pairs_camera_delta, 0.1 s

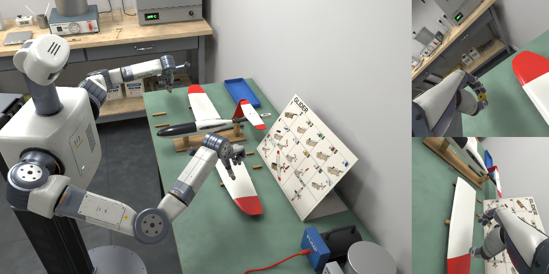R 108 120 1270, 34 79 51, 24 -59 77, 64, tips 15 7 125, 23 86 125, 6 86 125, -10 40 66, -21 39 60. L -195 -259 1832, 1 78 62, 27 60 -75, 15, tips 16 -32 124, 23 -61 125, 6 -62 126, -10 -42 56, -22 -42 51. Base. Camera 1000, -1 -78 -62

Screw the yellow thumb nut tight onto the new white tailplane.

R: position x=+0 y=+0 z=+0 thumb thumb_x=+0 thumb_y=+0 thumb_z=+0 index index_x=+0 index_y=+0 index_z=+0 middle middle_x=+0 middle_y=+0 middle_z=+0 ring ring_x=+0 ring_y=+0 ring_z=+0 little little_x=+0 little_y=+0 little_z=-1 | L: position x=+35 y=+11 z=-41 rotation rx=-0.4 ry=+0.2 rz=+0.2 grip=-15 thumb thumb_x=+1 thumb_y=-12 thumb_z=-3 index index_x=+0 index_y=+4 index_z=-1 middle middle_x=+0 middle_y=+7 middle_z=-3 ring ring_x=+0 ring_y=+0 ring_z=+0 little little_x=+0 little_y=+0 little_z=+0 | base forward=+0 left=+0 turn_left=+0.0
